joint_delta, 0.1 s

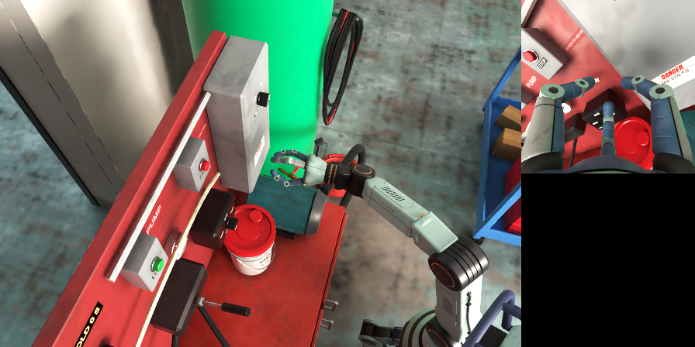R joints 38 4 99 117 46 42, 587 -241 521, 100 4 -1, 0 -34 -94, 44, tips 0 -30 147, 26 15 147, -25 15 146. Torso joints 208. Camera 379 453 1604, 19 -50 -84, -95 -31 -3

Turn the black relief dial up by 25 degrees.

R454488575572499454501t500500500i500500500m500501499
